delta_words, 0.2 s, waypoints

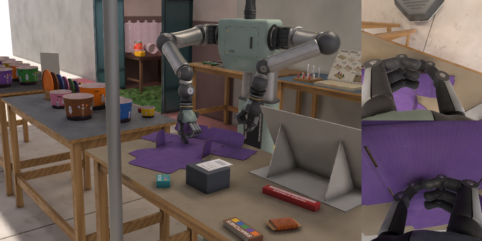R 34 606 1935, 1 98 -18, 84 -11 -53, 0, tips 0 0 143, 23 11 108, 0 12 108, -23 11 108. L 321 553 1959, -17 98 14, 72 22 -66, 0, tips 0 0 145, 23 -11 108, 0 -11 108, -23 -11 108. Base. Camera 625, 0 25 97, 100 -1 0

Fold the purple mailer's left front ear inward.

R left 2 down 14 away 3 tipaway 1 open 15t500479510i500500500m500500500r500500500 L left 27 down 27 away 1 tipright 1t500500500i500500500m500499500r500500500 B500500500
